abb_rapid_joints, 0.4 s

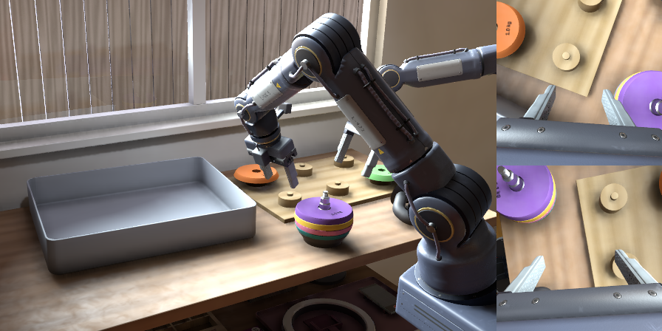R joints 5 55 50 85 -44 60 -33, 501 54 126, 2 38 -93, 100 -5 0, 104. L joints 19 32 10 88 1 53 -85, 536 240 112, 15 -42 -90, -95 -31 -1, 68. Torso joints 469. Base. Camera -602 972 629, 82 -46 -34, -49 -87 2
T_ROB_R: MoveAbsJ [5.0,54.6,49.6,84.7,-44.3,59.5,-33.1], vmax, fine, tool0;
T_ROB_R: g_MoveTo 103.7;
T_ROB_L: MoveAbsJ [18.8,32.1,10.1,88.0,1.5,52.7,-85.1], vmax, fine, tool0;
T_ROB_L: g_MoveTo 68.1;
Set_torso [468.8];
Set_base [0.0,0.0,0.0];

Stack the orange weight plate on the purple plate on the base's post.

T_ROB_R: MoveAbsJ [9.1,56.8,49.0,76.3,-43.5,63.5,-41.5], vmax, fine, tool0;
T_ROB_L: MoveAbsJ [11.1,42.6,5.4,76.2,5.5,42.2,-66.6], vmax, fine, tool0;
T_ROB_L: g_MoveTo 5.2;
Set_base [0.2,0.0,0.0];
